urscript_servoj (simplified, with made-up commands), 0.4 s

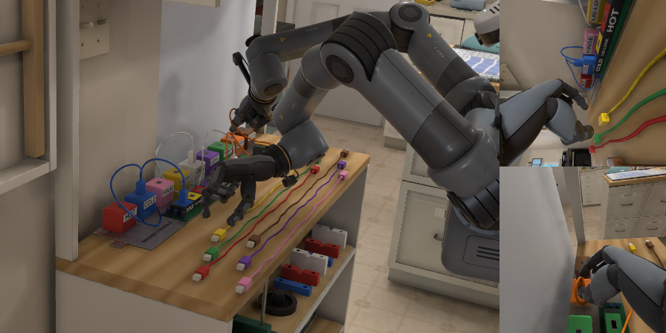R joints 120 64 -120 88 -99 83 -12, 645 -301 79, 63 -8 -77, -34 -92 -19, 0, tips 11 36 122, 25 58 124, 6 45 63, -14 43 57. L joints 131 35 -123 105 -106 91 -99, 531 149 48, 7 77 -64, -96 -11 -24, 18, tips 16 -22 123, 26 -70 124, 6 -44 75, -13 -40 66. Torso joints 454. Base. Camera 162 1356 607, 24 -91 -34, -95 -29 8
right: servoj([2.0887, 1.1156, -2.0894, 1.5310, -1.7212, 1.4459, -0.2092])
right: rq_move(255)
right: set_thumb([0.011, 0.036, 0.122])
right: set_index([0.025, 0.058, 0.124])
right: set_middle([0.006, 0.045, 0.063])
right: set_ring([-0.014, 0.043, 0.057])
left: servoj([2.2933, 0.6190, -2.1415, 1.8284, -1.8556, 1.5968, -1.7322])
left: rq_move(206)
left: set_thumb([0.016, -0.022, 0.123])
left: set_index([0.026, -0.070, 0.124])
left: set_middle([0.006, -0.044, 0.075])
left: set_ring([-0.013, -0.040, 0.066])
set_torso([0.454])
set_base([0.000, 0.000, 0.0000])

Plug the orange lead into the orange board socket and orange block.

right: servoj([2.0921, 1.1178, -2.0881, 1.5314, -1.7203, 1.4495, -0.2120])
right: set_thumb([0.018, 0.046, 0.120])
right: set_index([0.024, 0.049, 0.121])
right: set_middle([0.006, 0.044, 0.064])
right: set_ring([-0.013, 0.042, 0.057])
left: servoj([2.2937, 0.6193, -2.1415, 1.8295, -1.8556, 1.5972, -1.7313])
left: set_index([0.025, -0.070, 0.124])
set_base([0.000, 0.000, 0.0003])
